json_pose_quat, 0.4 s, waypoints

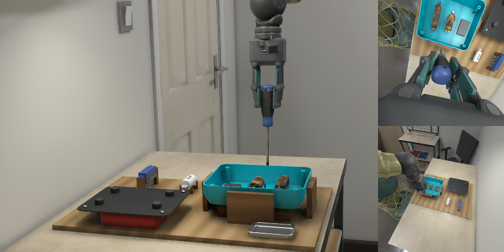R 585 -96 1090, 0 12 -99, 100 -5 0, 31. Base. Camera 395 1362 1339, 25 -95 -20, -97 -25 -4
{"arm": {"position": [0.585, -0.096, 1.090], "rotation": [0.041, -0.724, -0.687, -0.041], "gripper": 0.031}, "base": [0.000, 0.000, 0.000]}

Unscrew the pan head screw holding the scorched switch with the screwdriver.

{"arm": {"position": [0.586, -0.089, 1.134], "rotation": [0.006, -0.725, -0.689, -0.007], "gripper": 0.000}}
